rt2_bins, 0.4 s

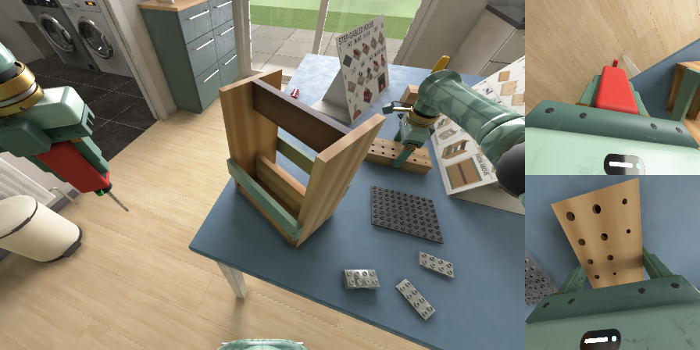R 659 -432 23, -1 0 -100, 94 -34 0, 89. L 409 290 229, 5 5 -100, 37 -93 -3, 42. Base. Head 0 50. Camera 197 0 467, 64 0 -77, 0 -100 0

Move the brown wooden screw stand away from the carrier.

0 128 128 126 127 127 128 0 128 128 128 128 128 128 181 128 128 128 128 128
